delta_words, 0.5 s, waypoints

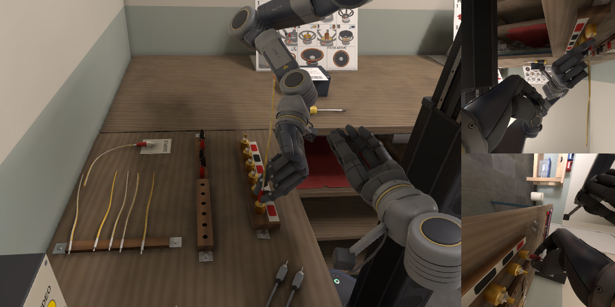R 76 430 508, -69 61 -39, 49 0 -87, 0, tips 15 36 124, 16 58 126, 7 45 63, -10 43 56, -22 42 50. L 187 297 497, -46 -46 76, -39 -66 -64, 0, tips 15 -41 123, 22 -51 126, 4 -50 125, -12 -51 122, -27 -53 109. Base. Camera 493, 2 56 83, 100 -3 0

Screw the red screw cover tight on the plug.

R left 1 up 2 away 1 ccw 33 open 8t500494499i499505499m500500500r500499500l500499501 L away 1t500498499i499503499m500500500r500500500l500500500 B500500500
